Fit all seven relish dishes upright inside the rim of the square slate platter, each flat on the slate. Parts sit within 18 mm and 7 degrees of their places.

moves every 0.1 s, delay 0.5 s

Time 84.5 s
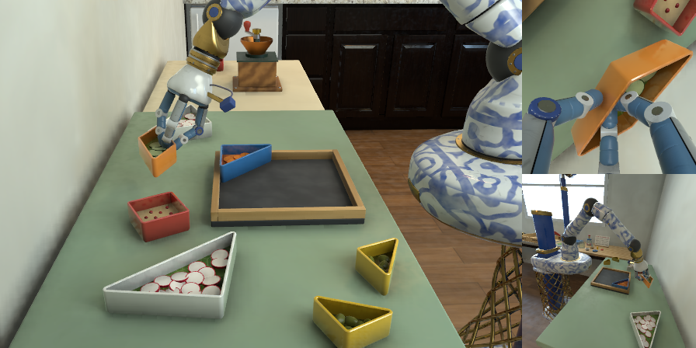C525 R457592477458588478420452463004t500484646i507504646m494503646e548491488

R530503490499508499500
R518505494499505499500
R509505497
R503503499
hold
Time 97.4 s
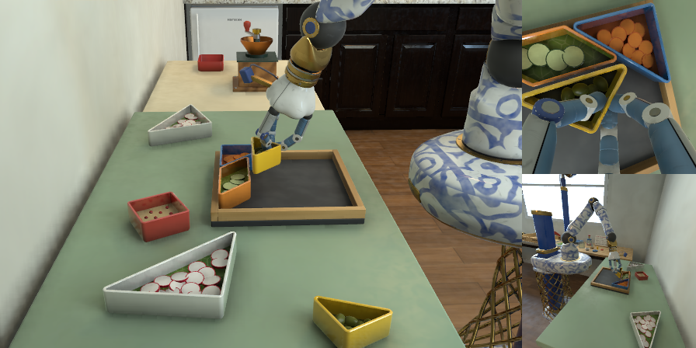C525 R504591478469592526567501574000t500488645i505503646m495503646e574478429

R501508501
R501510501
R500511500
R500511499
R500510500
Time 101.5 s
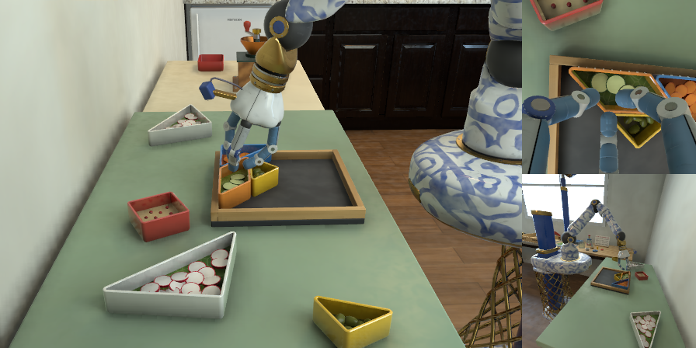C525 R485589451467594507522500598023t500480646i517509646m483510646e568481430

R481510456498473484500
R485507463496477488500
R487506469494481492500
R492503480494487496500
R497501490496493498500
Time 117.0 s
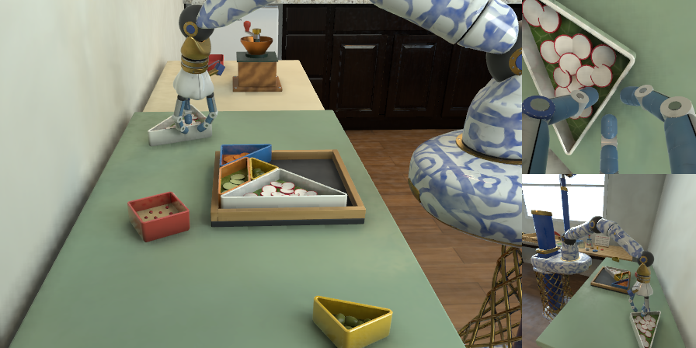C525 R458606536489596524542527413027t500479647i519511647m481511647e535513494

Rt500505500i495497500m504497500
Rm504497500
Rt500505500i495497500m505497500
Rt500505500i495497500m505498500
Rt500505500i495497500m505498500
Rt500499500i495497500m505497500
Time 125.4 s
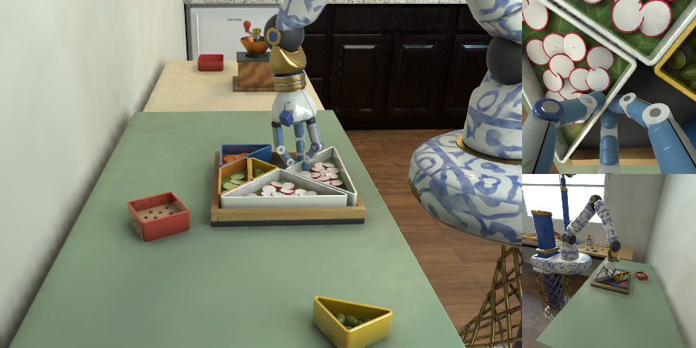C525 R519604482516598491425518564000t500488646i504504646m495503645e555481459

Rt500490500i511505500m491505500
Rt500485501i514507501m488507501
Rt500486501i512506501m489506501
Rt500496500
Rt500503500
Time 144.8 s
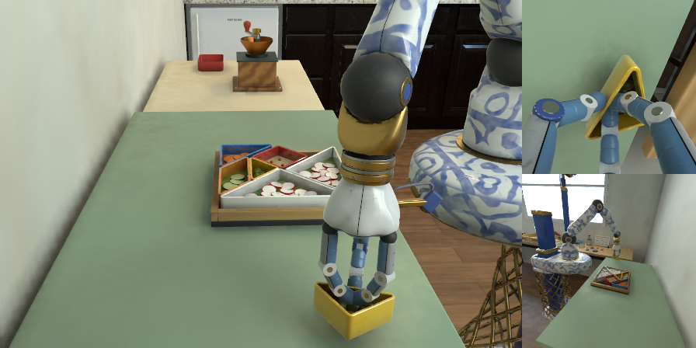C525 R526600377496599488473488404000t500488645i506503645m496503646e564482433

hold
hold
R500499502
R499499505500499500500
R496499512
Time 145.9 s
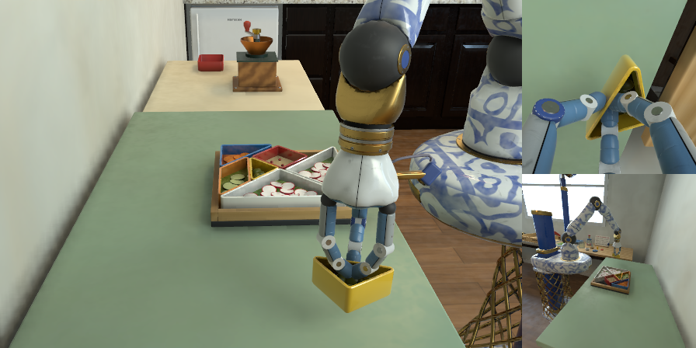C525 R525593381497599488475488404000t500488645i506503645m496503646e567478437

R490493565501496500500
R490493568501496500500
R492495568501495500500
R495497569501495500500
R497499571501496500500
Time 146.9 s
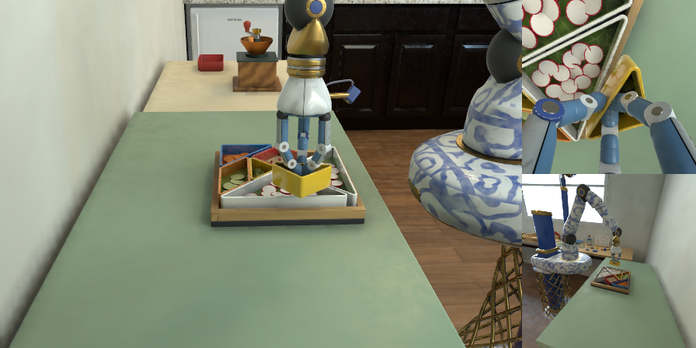C525 R515588450500599488491488401000t500488645i506503645m496503646e573469471

R510501554501496500500
R511501540501497500500
R509501528501498500500
R506502515
R505502506
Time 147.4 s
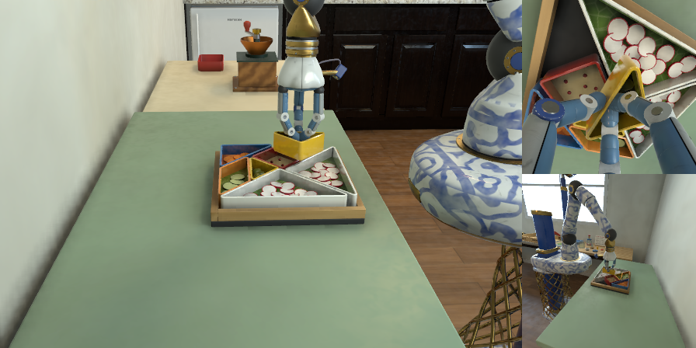C525 R517589484500599488499488401000t500488645i506503645m496503646e576469482

hold
hold
R500500500500499500500
hold
hold
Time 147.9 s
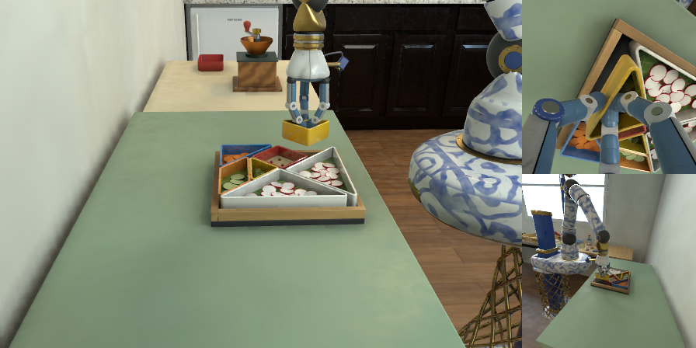C525 R522590501501599489503489401000t500488645i506503645m496503646e578470489

R500501499500501499500
R501504498
R501505497499500499500
R501504498499500499500
R501505499
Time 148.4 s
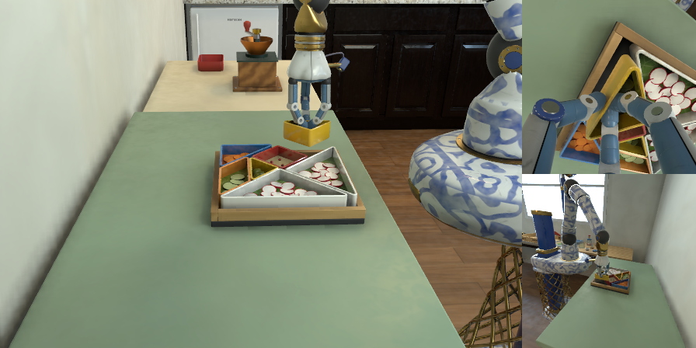C525 R523590501501599489504489401000t500488645i506503645m496503646e578470489

R500508500
R500511500
R500512500
R500511500
R501510500
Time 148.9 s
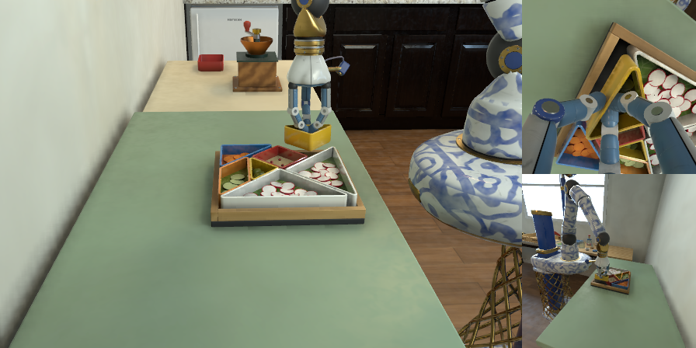C525 R523592500503599488502488401000t500488645i506503645m496503646e576471490

R500509500
R500508500
R500507500
R500505500
R500503500
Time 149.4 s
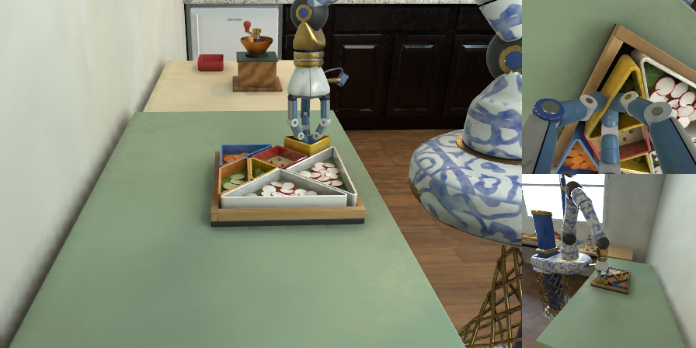C525 R523599500503599488503488401000t500488645i506503645m496503646e572474492

R500501500
hold
hold
Rt500515492i481489486m520488485
Rt500499500i499500500m501500500
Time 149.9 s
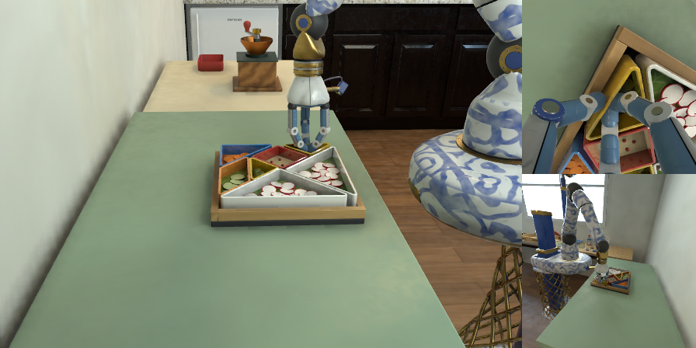C525 R523603500503599488503488401000t500488645i506503645m496503646e570475494

Ri501500500m499500500
Rt500499500i501500500m499500500
Rt500499499i501500499m499500499
Rt500498499i502501499m498501499
Rt500495500i505503500m492504499
Rt500494501i505503501m489505500
Rt500497501m491504500
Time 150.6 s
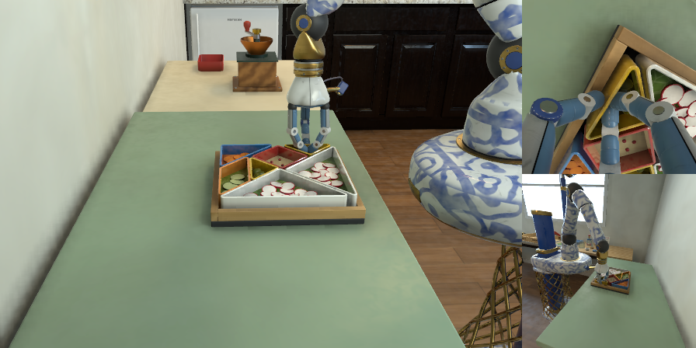C525 R524603500503599488503488401005t500485646i508505646m494505647e570475494

Rt500500501i504502501m492503501
Rt500503501i504502501m494502502
R500500500m494502502
R500498501t500502500i505503501m494502503
R500496500
R500489500i504502501
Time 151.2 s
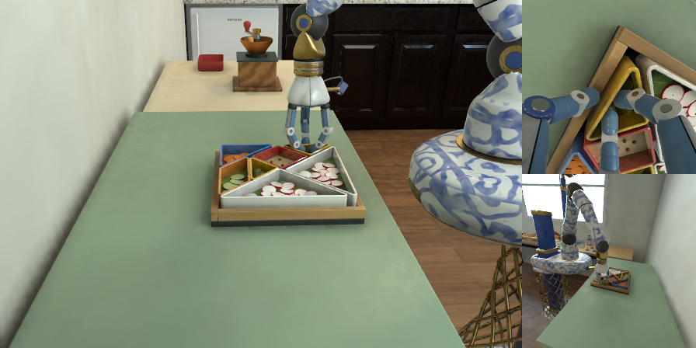C525 R524603500503599488503488401016t500480646i512507646m488508645e570475494

R501480499i500499500
R501475500i498499500m502499500
R500474500m503499499
R500474500m504499499
R501474500
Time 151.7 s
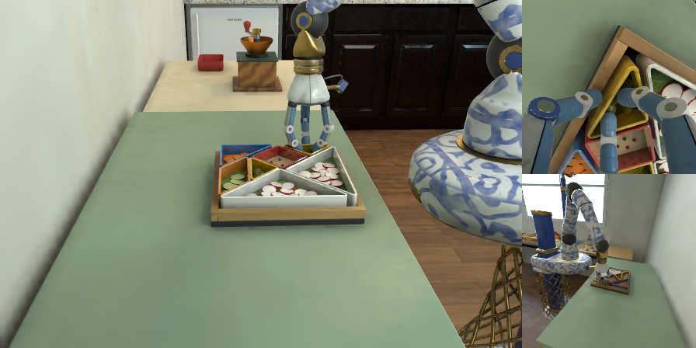C525 R524601500503599488503488401021t500483647i516510647m482510647e571475493

R500474500t500494500i504502500m497502500
R500473500t500489500i509505500m491505500
R500473499t500484500i514508500m486508500
R500475499t500484500i515509500m485509500
R500479500m489506500
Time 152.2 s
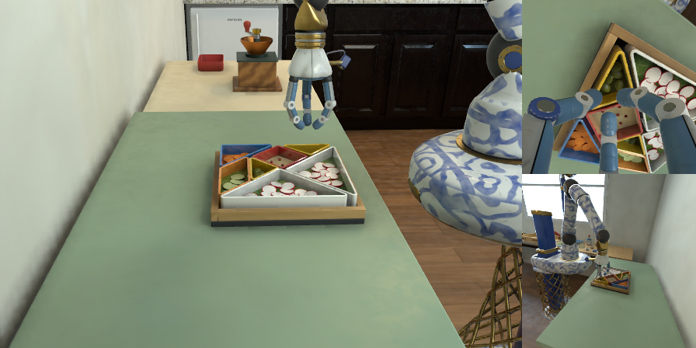C525 R524588500502599488502488401019t500483647i515509647m484509647e578470488

R500486500t500494500
R500493500
hold
hold
hold
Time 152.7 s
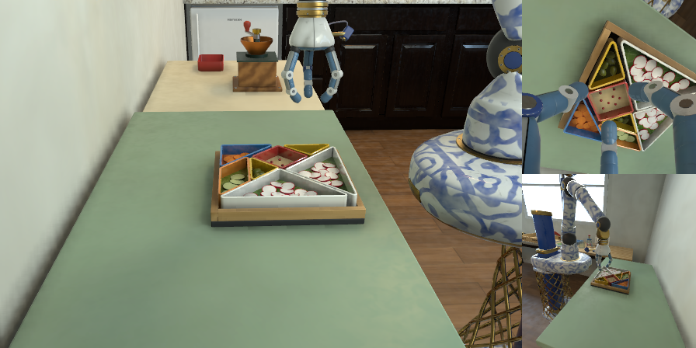C525 R524573500502599488502488401052t500465647i529517647m471517647e586466483

hold
hold
hold
hold
hold
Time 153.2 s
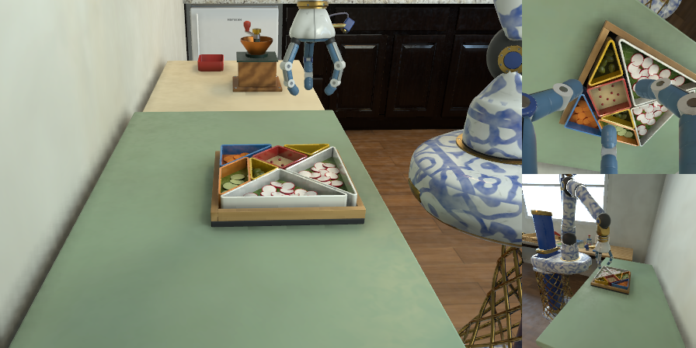C525 R524570500503599488502488401061t500462647i533519647m467519647e587465482

hold
hold
hold
hold
hold
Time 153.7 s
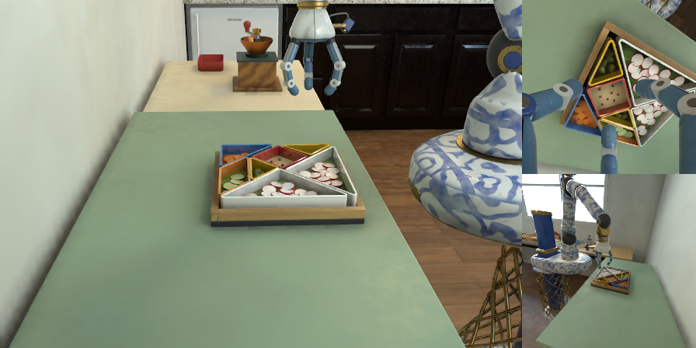C525 R524570500503599488502488401061t500462647i533519647m467519647e587465482

done
